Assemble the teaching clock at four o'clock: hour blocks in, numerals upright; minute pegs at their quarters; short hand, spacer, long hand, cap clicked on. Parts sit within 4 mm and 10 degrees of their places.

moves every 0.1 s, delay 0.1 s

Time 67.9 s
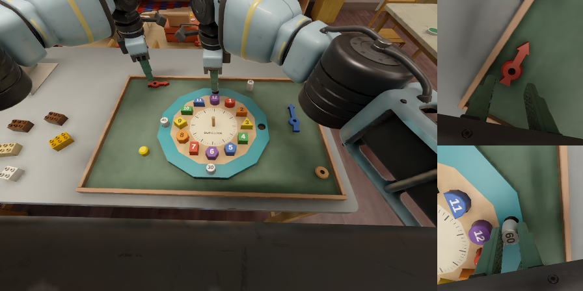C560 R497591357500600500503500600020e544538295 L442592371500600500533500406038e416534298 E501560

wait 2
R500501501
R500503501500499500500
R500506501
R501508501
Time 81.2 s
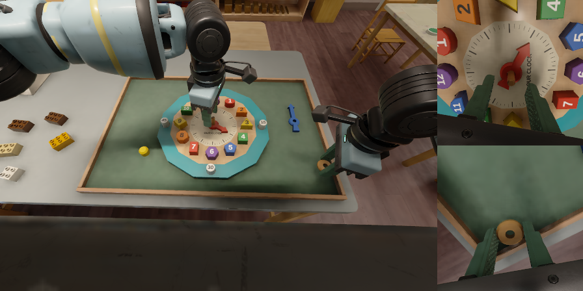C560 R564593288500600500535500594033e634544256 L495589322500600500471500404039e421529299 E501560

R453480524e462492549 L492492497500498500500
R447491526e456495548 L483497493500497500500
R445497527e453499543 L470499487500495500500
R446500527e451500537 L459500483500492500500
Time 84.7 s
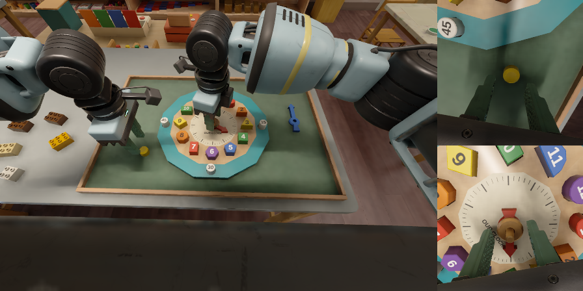C560 R497593322500600500534500594043e570543297 L449592303500600500500500400039e377530275 E501560

R501481500
R503489500499502500500
R514495502499509500500
R528498504500516500500
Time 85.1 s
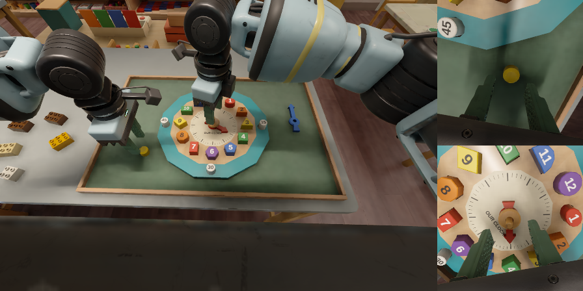C560 R498586322500600499537501593046e570539297 L449592303500600500500500400039e377530275 E501560

R544500505500525500500
R555500505500533500500e548500489
R561500506500536500500e551499485
R562501506500536500500e550501481
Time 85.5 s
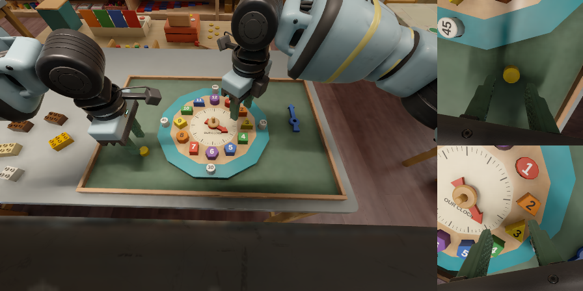C560 R519585324500600500572500570046e585540294 L449592303500600500500500400039e377530275 E501560

R562503506500537500500e547503478
R561505506500536500500e542504477
R557511506499533500500e538505476
R550515505499530500500e531505478
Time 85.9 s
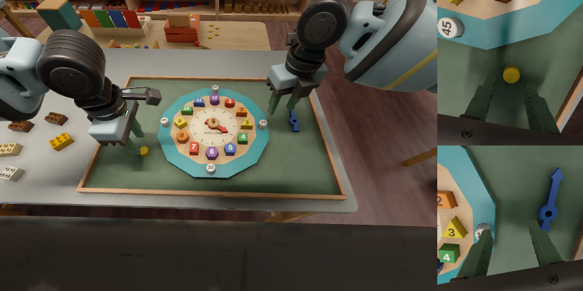C560 R546587327500600500598500522046e606541285 L449592303500600500500500400039e377530275 E501560

R534513503500520500500 L500500500
R518508502500510500500
R506503501500504499500
hold
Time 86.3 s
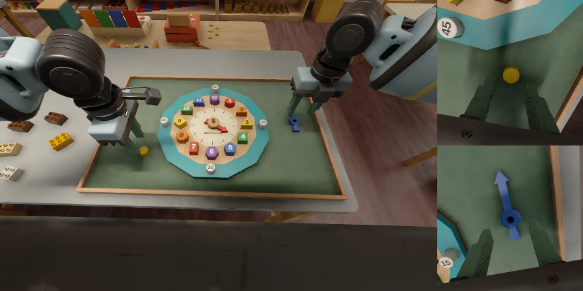C560 R558592328500600500600500495046e616543278 L449592303500600500500500400039e377530275 E501560

hold
hold
R500502501
R500504501
R500508500
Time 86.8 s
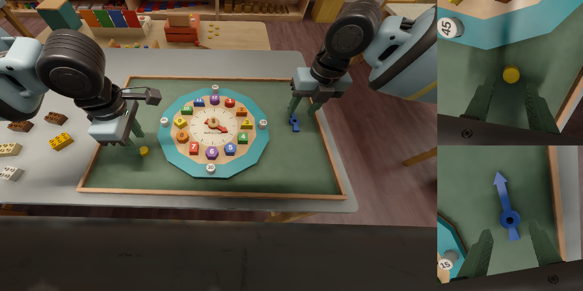C560 R558592328500600500600500495046e616543278 L449592303500600500500500400039e377530275 E501560

R500511500
R500515500
R500516500
R500515500
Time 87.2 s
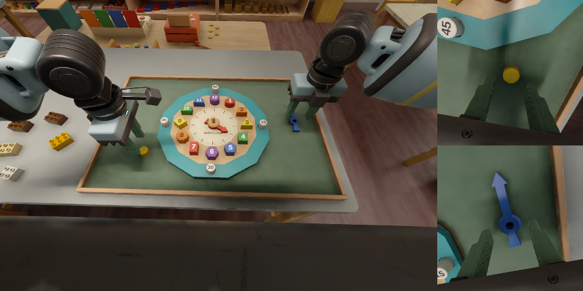C560 R558597328500600500600500495046e616545278 L449592303500600500500500400039e377530275 E501560

R500513500
R500508500
R500503500500500500479
hold
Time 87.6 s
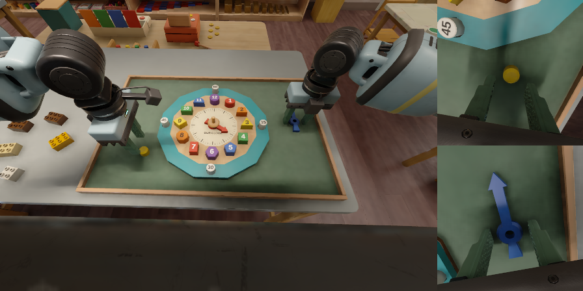C560 R559602328500600500600500495046e616548277 L449592302500600500500500400039e377530275 E501560

hold
hold
R500499500
R500496500
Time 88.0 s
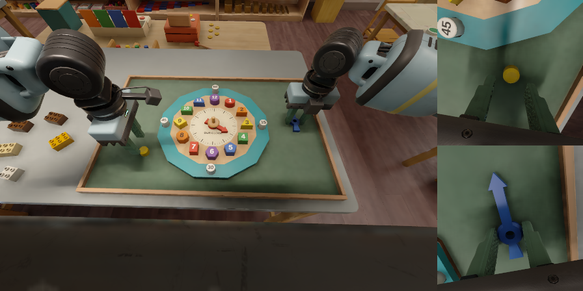C560 R559603328500600500600500495032e616548277 L449592303500600500500500400039e377530275 E501560

R499491500
R497480499
R491471499
R477467498e487484512
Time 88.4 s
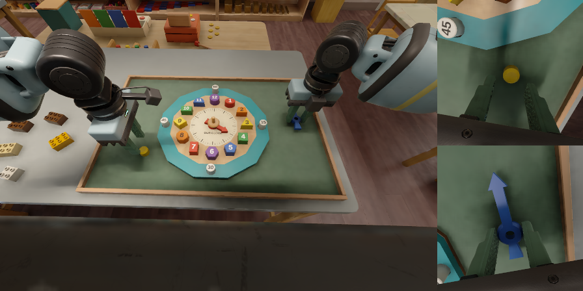C560 R558598328500600500600500495031e616546278 L449592302500600500500500400039e377530275 E501560

R462471496e479484517
R450480495500499500500
R443491494
R441497494
